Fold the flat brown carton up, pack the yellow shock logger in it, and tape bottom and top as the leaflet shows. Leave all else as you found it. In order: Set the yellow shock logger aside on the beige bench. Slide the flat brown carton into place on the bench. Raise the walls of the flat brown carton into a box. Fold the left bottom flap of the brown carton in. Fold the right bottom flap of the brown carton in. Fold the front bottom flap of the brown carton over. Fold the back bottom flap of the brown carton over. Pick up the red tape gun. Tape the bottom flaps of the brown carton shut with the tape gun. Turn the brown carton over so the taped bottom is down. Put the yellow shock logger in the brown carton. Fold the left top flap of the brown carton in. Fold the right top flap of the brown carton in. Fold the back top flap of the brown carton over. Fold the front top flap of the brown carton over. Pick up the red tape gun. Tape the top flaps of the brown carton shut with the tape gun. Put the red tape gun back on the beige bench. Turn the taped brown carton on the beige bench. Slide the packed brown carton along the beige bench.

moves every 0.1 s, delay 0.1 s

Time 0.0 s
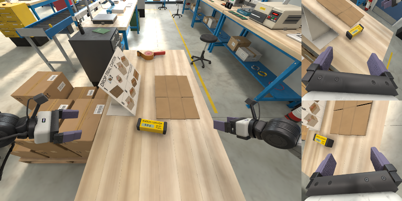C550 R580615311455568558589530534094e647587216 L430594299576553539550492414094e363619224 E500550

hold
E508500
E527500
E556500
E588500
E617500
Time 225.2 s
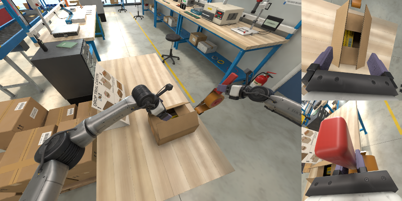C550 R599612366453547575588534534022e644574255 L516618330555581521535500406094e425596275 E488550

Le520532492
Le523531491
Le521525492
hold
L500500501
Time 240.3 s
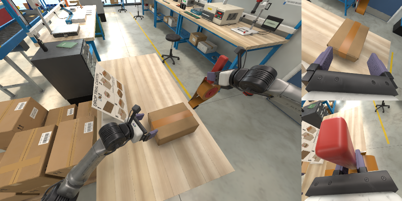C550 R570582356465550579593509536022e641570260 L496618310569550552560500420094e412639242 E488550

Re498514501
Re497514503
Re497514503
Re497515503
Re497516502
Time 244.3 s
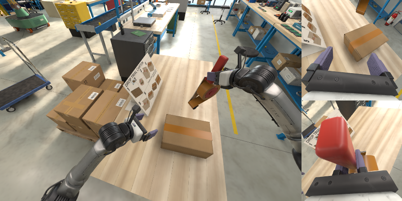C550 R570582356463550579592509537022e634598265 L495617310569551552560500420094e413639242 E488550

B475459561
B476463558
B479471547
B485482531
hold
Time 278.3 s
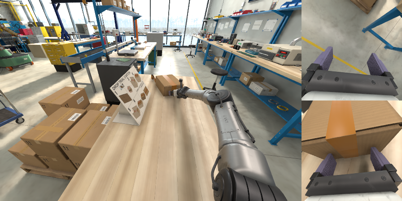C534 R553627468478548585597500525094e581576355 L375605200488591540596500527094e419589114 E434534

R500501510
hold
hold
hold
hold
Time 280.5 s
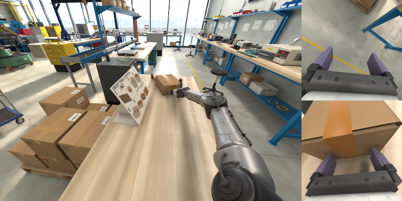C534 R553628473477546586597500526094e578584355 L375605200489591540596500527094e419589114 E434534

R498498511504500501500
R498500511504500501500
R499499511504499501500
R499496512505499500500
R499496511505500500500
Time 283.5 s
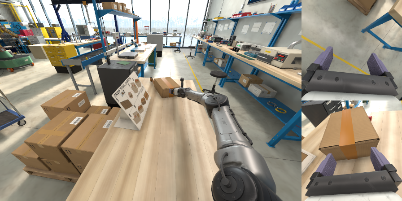C534 R554624473475536590596500527094e580583355 L375603200488591540596500527094e419589115 E434534

R501481500e500481500 L500481500e500480500
R500482500e500481500 L500482500e500481500
R499481500e500481500 L500481500e500481500
R500480500e500481500 L500481500e500481500
R501481500e500481500 L500481500e500481500
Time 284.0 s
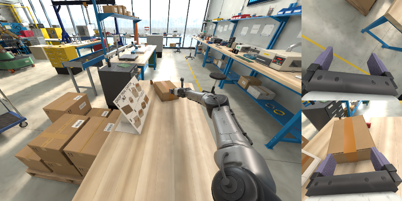C534 R554623473475536590596500527094e580584355 L375603200488591540596500527094e419589115 E434534

R500482500e500481500 L500482500e500481500
R500481500e500481500 L500481500e500481500
R500482500e500481500 L500481500e500482500
R500482500e500481500 L500481500e500481500
R499481500e500481500 L500482500e500481500
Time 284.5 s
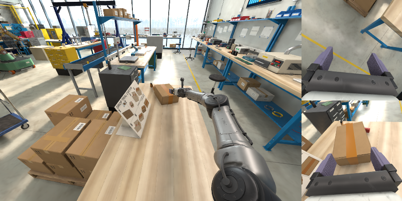C534 R554624473475536590596500527094e580584355 L375603200488591540596500527094e419590115 E434534

R500481500e500481500 L500481500e500481500
R500481500e500481500 L500481500e500481500
R500481500e500481500 L500481500e500481500
R500481500e500481500 L500482500e500481500
R500484500e499483500 L500484500e501482500
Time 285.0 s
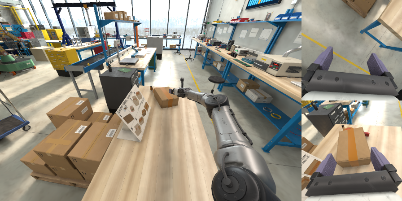C534 R554624473475536590596500527094e580584355 L375603200488591540596500527094e419589115 E434534

R500489500e498486500 L500489500e501485499
L500495500
hold
hold
hold
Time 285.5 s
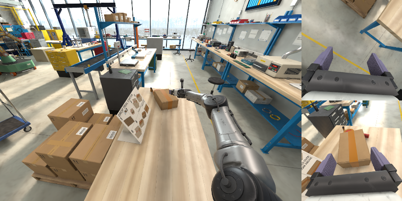C534 R554626473475536590596500527094e579584355 L375605200489591540596500527094e419589114 E434534

hold
hold
hold
hold
hold
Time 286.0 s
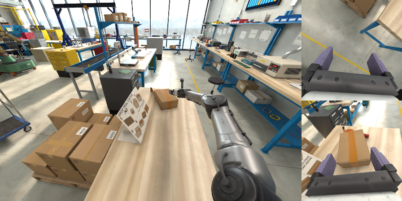C534 R554625473475536590596500527094e579584355 L375604200488591540596500527094e419589114 E434534

hold
hold
hold
hold
hold
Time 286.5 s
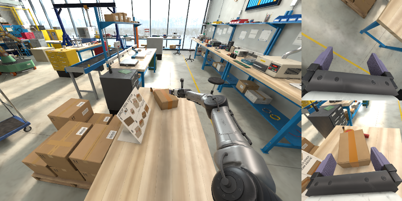C534 R554625473475536590596500527094e579584355 L375604200488591540596500527094e419589114 E434534

done
